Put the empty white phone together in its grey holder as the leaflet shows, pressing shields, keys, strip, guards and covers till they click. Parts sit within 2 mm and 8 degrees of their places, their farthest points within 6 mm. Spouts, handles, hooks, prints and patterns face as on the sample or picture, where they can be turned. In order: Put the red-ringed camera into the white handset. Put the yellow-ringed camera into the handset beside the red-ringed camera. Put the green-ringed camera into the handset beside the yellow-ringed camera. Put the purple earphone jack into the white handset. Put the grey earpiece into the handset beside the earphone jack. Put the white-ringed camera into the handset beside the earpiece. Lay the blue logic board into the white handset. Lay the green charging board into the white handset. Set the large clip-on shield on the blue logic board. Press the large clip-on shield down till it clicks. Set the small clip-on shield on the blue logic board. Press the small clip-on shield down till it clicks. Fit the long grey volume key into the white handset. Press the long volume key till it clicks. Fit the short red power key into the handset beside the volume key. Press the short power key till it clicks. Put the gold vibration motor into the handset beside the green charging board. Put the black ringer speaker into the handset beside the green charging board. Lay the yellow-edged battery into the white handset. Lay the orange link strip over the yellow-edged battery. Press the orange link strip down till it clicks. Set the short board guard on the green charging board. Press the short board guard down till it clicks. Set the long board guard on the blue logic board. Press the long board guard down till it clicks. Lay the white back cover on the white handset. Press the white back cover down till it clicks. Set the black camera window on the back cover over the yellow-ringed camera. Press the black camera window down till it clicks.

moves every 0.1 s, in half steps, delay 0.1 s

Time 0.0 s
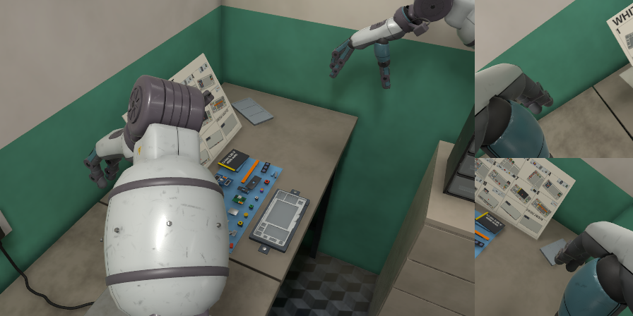C541 R587628484500600500412500547119t521486652i530630654m506630655e714596432 L455623374500600501588500453119t521513652i530370654m506370654e495617257

hold
R500510500e496516498 L500512500e504518506
R500528500498500498500e488546494 L500536500498500498500e508552514
R502550500498500496500e480576491 L502562500498500496500e509586522
R498500502500500500500 L498500504500500500500e500496500
L500536506
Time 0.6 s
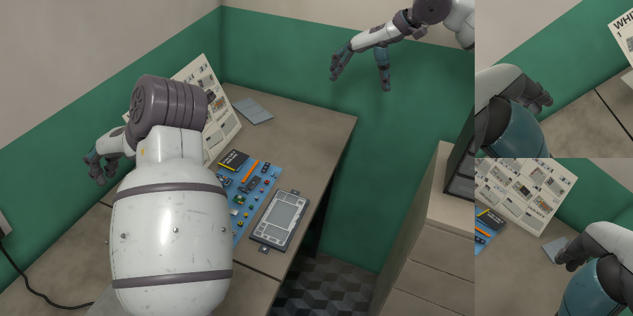C541 R587629483500600501412500547119t521486652i530630654m506630655e713599431 L455618374497600503588504453119t521514652i530370654m506370654e496622260

hold
hold
R502496500
hold
R502500502 B500501499
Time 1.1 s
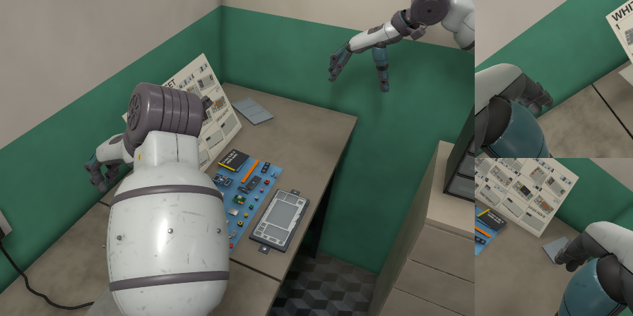C541 R587630484501600500412501547119t521486652i530630654m506630655e713598431 L455626374500600500588500453119t521514652i530370654m506370654e496621258

B500505499
B499511499
B499517500
B499522500
R498496494
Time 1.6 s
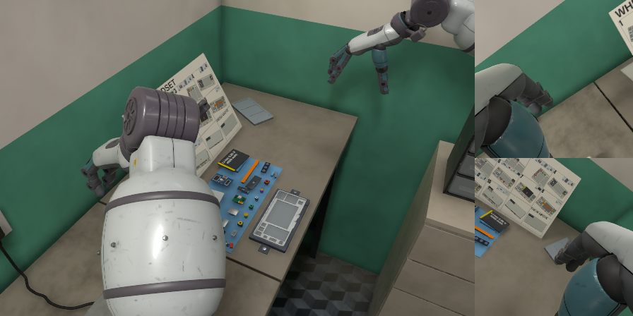C541 R585630480501600500412501547119t521486652i530630654m506630655e712598428 L453627370501600500588500453119t521514652i530370654m506370654e495621255

hold
R504506512
hold
hold
hold
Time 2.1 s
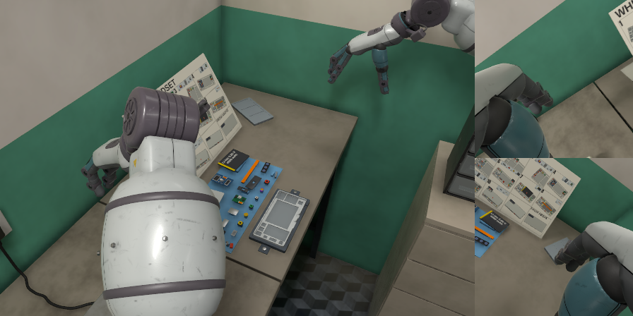C541 R586630481501600500412501547119t521486652i530630654m506630655e712598428 L453626371500600500588500453119t521514652i530370654m506370654e495621255

hold
hold
hold
hold
hold
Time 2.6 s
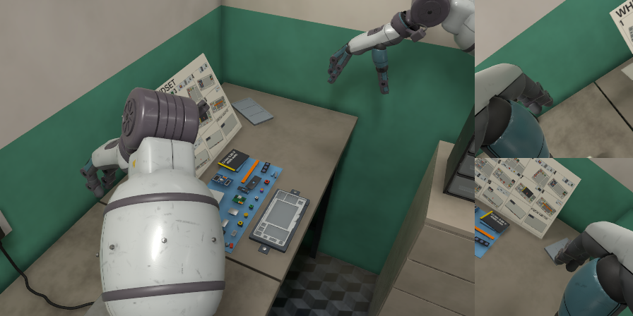C541 R586630481501600500412501547119t521486652i530630654m506630655e712598428 L453626371500600500588500453119t521514652i530370654m506370654e495621255

hold
hold
hold
hold
hold
Re504488502
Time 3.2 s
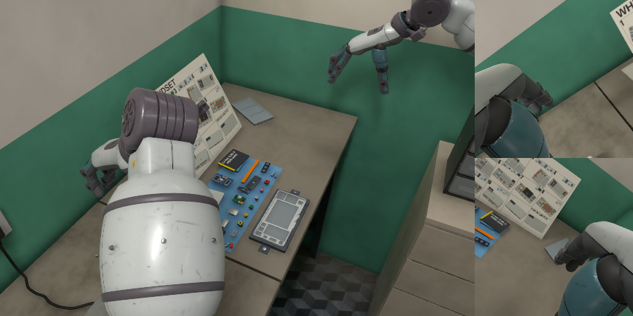C541 R585630481501600500412501547119t521486652i530630654m506630655e712598428 L453626371500600500588500453119t521514652i530370654m506370654e495621255

Re506478504
Re508466506
Re510462506
Re506466506
Re508470504
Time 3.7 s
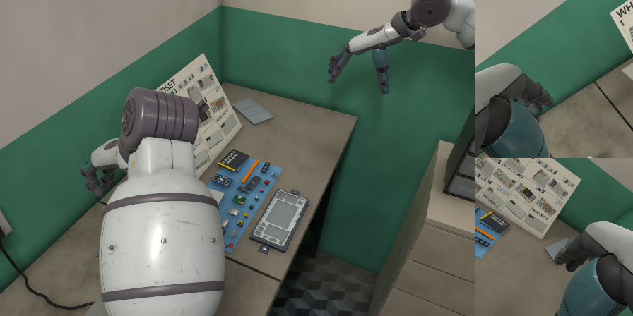C541 R585630481501600500412501547119t521486652i530630654m506630655e713592429 L453626371500600500588500453119t521514652i530370654m506370654e495621255

hold
hold
hold
R500500500
B500502500
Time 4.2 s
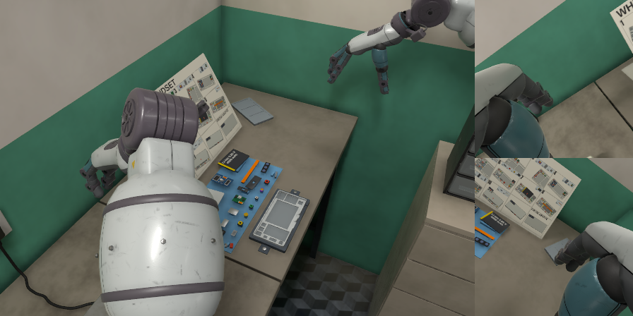C541 R585630481501600500412501547119t521486652i530630654m506630655e714588429 L453626371500600500588500453119t521514652i530370654m506370654e494621255

B500507500
B500513500
B499518500
B499523500
B499527500
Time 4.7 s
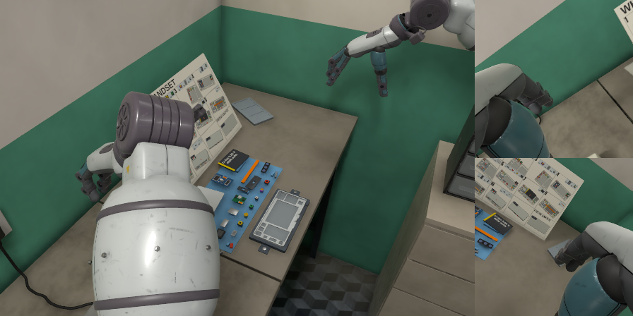C541 R584630477501600500412501547119t521486652i530630654m506630655e712588425 L451626367500600500588500453119t521514652i530370654m506370654e492621251

B500530499
B500533499
B499536500
B499538500
B499538500
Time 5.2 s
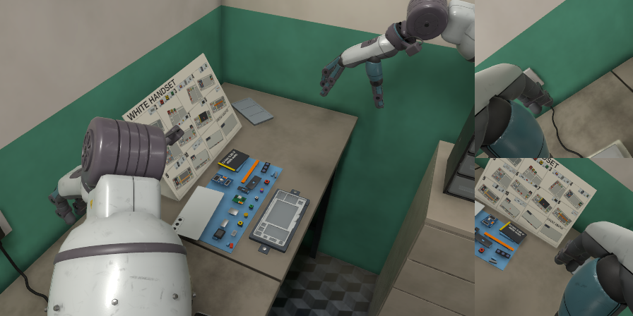C541 R576630462501600500412501547119t521486652i530630654m506630655e705588411 L444627353500600500588500453119t521514652i530370654m506370654e485621237

B499538499
B499536500
B499534500
B499532500
B500529499
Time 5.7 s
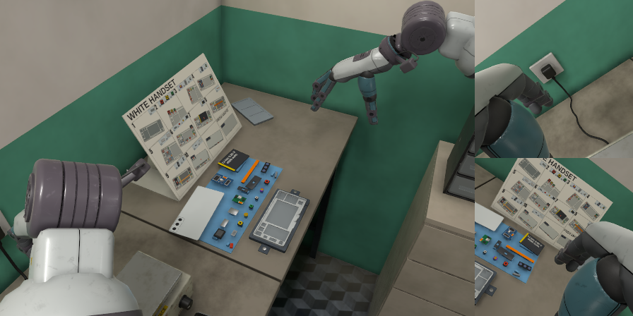C541 R568630444501600500412501547119t521486652i530630654m506630655e696588393 L435626335500600500588500453119t521514652i530370654m506370654e476621219

B500525499
B499521500
B499516500
B500510500
hold
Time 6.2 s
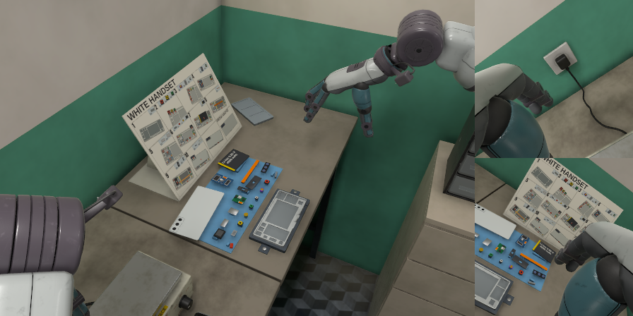C541 R562630433501600500412501547119t521486652i530630654m506630655e691588382 L430627324501600500588500453119t521514652i530370654m506370654e471621208

hold
hold
hold
hold
hold
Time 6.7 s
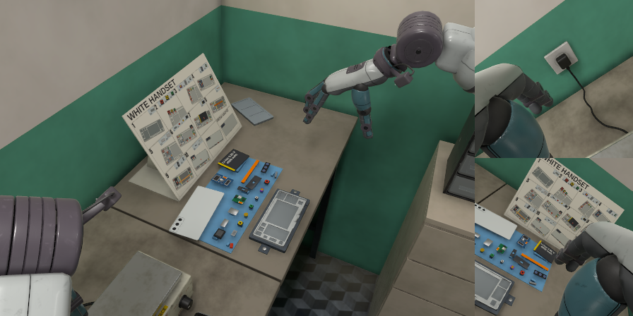C541 R562630433501600500412501547119t521486652i530630654m506630655e690588381 L430626324500600500588500453119t521514652i530370654m506370654e470621208

hold
hold
hold
hold
Ri498500500m500484500
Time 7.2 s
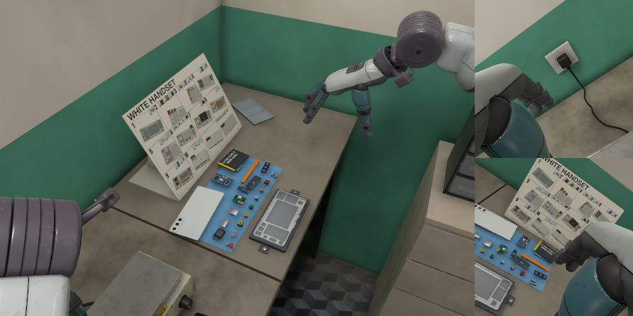C541 R562630433501600500412501547119t521486652i530630654m506630655e690588381 L429626323500600500588500453119t521514652i530370654m506370654e470621208

Ri495500500m500452488
Ri493500499m502431459
Ri494500499m503445442
Rm503474454
Rm501494478
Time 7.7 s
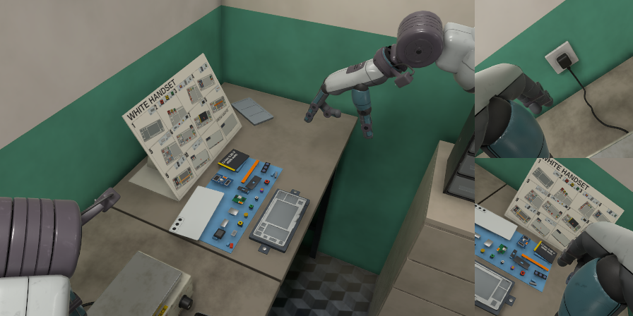C541 R562630433501600500412501547088t521486652i523629653m507560616e690588381 L429626323500600500588500453119t521514652i530370654m506370654e470621208

Rm500499493
Rm500500498
hold
hold
R492502502t500503501i500490502 L508500504500510500500t500497501i500503501m500503500
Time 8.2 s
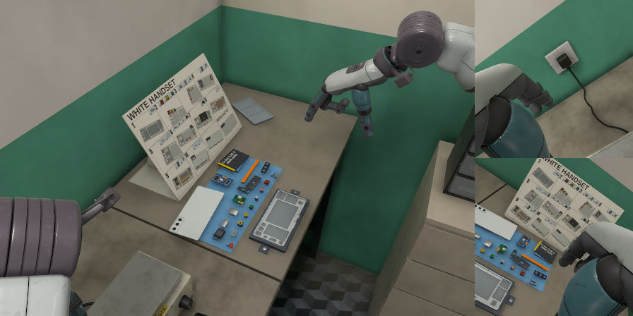C541 R562630433501600500412501547085t521486652i522629653m509554593e690588381 L429626323500600500588500453119t521514652i530370654m506370654e470621208

R482506505500502502500t500506501i500486502 L516498508500520500500t500494501i500506501m500507500
R472508507t500509501i500485501 L526498511500528500500t500491501i500509501m500510500
R466510507502502502500t500510500i500488500 L532498515500534500500t500490500i500510500m500511500
R462510507t500510500i500490500 L541498519500536500500t500490500i500510500m500511500
R460514507t500511500i500490496 L545498521502538498500t500489500i500510500m500510500
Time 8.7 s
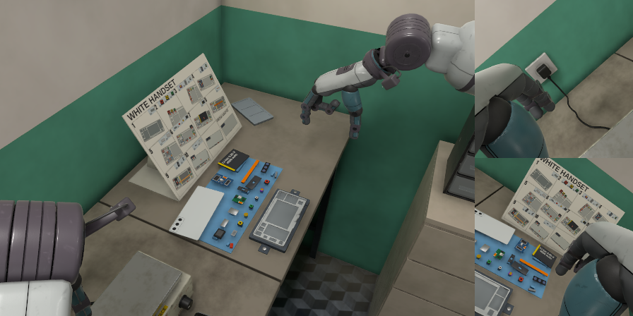C541 R556632434500600501413500549065t522497653i522610654m509554593e687584384 L435626326500600500576500434100t522502653i530382655m506382654e470621206

R460512509500502502500t500511500i501489490 L547498521502538498500t500489500i500510500m500510500
R460512509t500510499i502490485 L547496521500538498500t500489500i500510500m500511500
R458512509502502502500t500510494i502491485 L547496523500538500500t500489500i500511500m500511500
R458512511502502502500t502511487i502491491 L547496523502536500500t500489500i500511500m500511500
R460512509502502504500t502511481i501491496 L547498521502536498500t500490500i500511500m500511500
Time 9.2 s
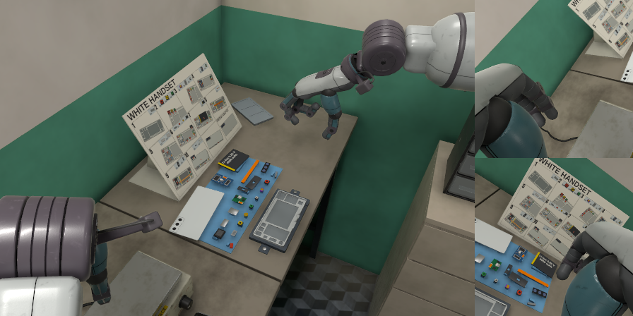C541 R545635436499600501413499550038t522515650i524592637m509554593e679572391 L448625332499600500549500413067t522486653i530399655m506399654e470621207

R460512509t501509486i501490499 L547496521500538498500t500491500i500511500m500511500
R460514509500502502500t500508493i501490500 L547494523500538498500t500491500i500511500m500511500
R460512509500502502500t500509498i501495500 L547494523500536498500t500491500i500506500m500505500
R460514509502502502500t500508499i500495500 L547496523500536498500t500492500i500506500m500505500
R458512509502502502500t500506500i500496500 L547496521500538500500t500499499i500504499m500502499
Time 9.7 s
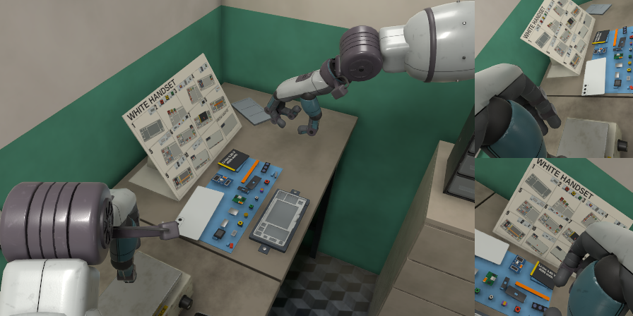C541 R534638439497600502414497551017t524530633i526580635m509554593e667558397 L460624338500600500517500401038t522472653i530414655m506413654e470621211

R460516509t500507500e448468516 L547496521502538500500t501490498i500511498m500507499
R464518507500502502500i500499500e454474513 L547498521500538498500t500499500i500501500m500502500e501490524
R474530507500502502500t501502498i501495498m500500498 L547500523500536498500t500497500i500502500
R480530507502502504500t500498500i500499500m500500499 L545492523500536498500t500489497i500505498m500503499
R492538502t500501500m500500501 L539498517500538498500t499501500i500497500m500499500
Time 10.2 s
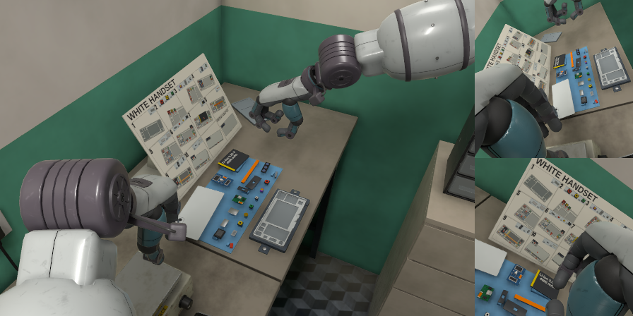C541 R525643441496600502415495552006t524537632i527574635m509554592e654549400 L472623344500600500483500402027t522466653i530420654m506417654e470619217

R498532500502502502500t500503501i500502501m500500501 L528498513500536500500t499504501i500495501
R500520500502502504500t500502500 L520496509500530500500
R500514498t501506498i501495498m500500498 L514500506500524498500t500503501
R502508500t500502500i500501500m499500500 L506502502500514498500
Rm500500501 L502500502
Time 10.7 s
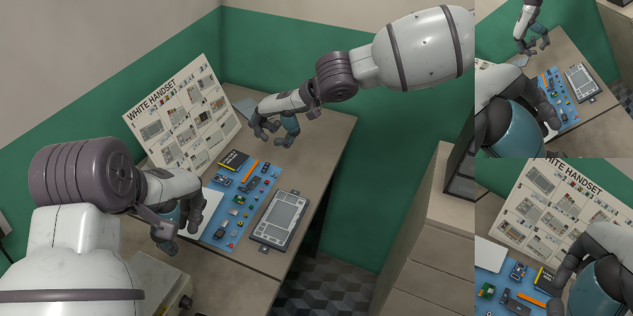C541 R524650441494600503416493553002t525541632i527573634m509554592e651549401 L479623347500600500456500410030t521467653i530417655m506417654e471617224

Ri499503501m500500501
hold
R500502500 L500502500
R502520500500500498500e492502504 L500520500e498520500
R504542498498500496500e488514508 L500542500498500498500e494548504
R504562498e492538510 L500564498498500496500e488574508
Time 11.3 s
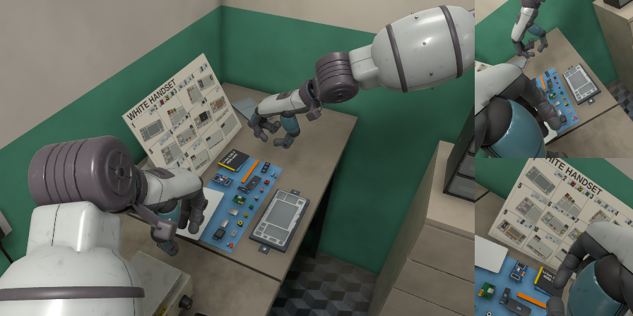C541 R524651441494600504416493553004t524541633i526576635m508554593e650549401 L479624347500600500456500410030t521467653i530417655m506417654e471617224

R500562502e500554510 L498560502e484578508
R500552502500502500500e506558508 L498548502500500500500e484570510
R500540500e510560504 L502538500e484562510
R500534498e516564502 L502534498e484558510
R498532500502498502500e518568499 L502534500500500502500e484556510
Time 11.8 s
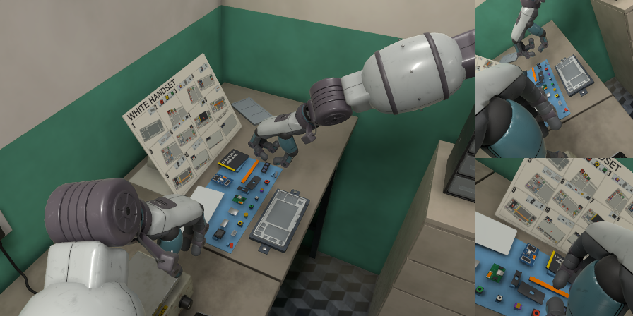C541 R525667441497600502416496554004t524541633i526576635m508554593e649562404 L479640347503600499456500410030t521467653i530417655m506417654e468637226

R498534502e520572499 L500534500e486554510
R496530502500500502500e520572497 L498528502502500502500e486550510
R498522502500500502500e522576495 L498522502e484544510
R498510500502500504500e526574493 L500510500500500502500e484532512
R498498500e516542496 L500496500500500502500
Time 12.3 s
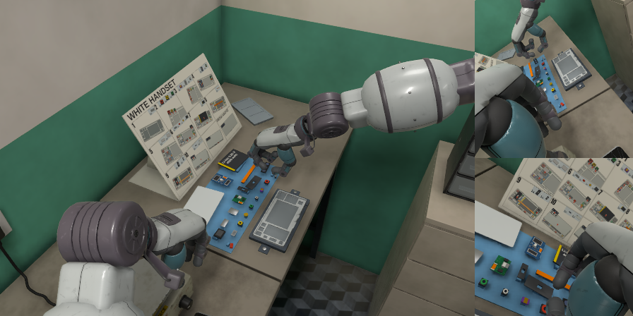C541 R525676441496600503416495554004t524541633i526576635m508554593e654580404 L479648347501600500456500410030t521467653i530417655m506417654e464651229

R498494502e502508500
R500498500e496490502
Re498494500
hold
hold
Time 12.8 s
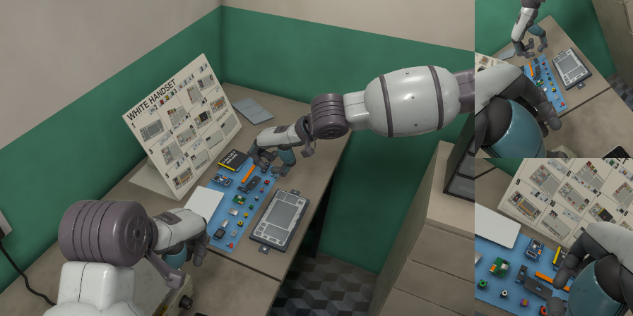C541 R524675441494600504416493554004t524541633i526576635m508554593e656586403 L479647347500600500456500410030t521467653i530417655m506417654e463652230

R502500502
R506498508500502500500
R510496514502502500500
R513494518504502500500
R517494522504504500500
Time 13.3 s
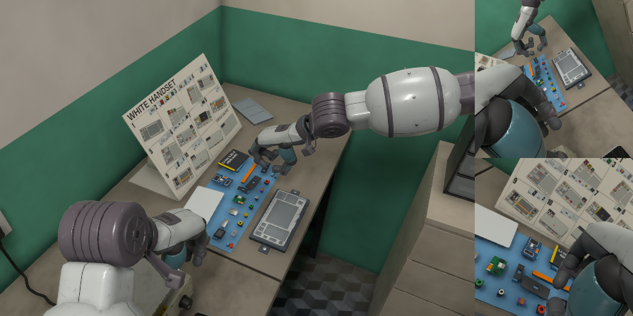C541 R525674442494600504416493554004t524541633i526576635m508554593e658588402 L479648347500600500456500410030t521467653i530417655m506417654e463652230

R517494522e524562485
R517496522502504500500e524570483
R515498520502504500500e516574484
R512502514e509582482
R504502510e505588480
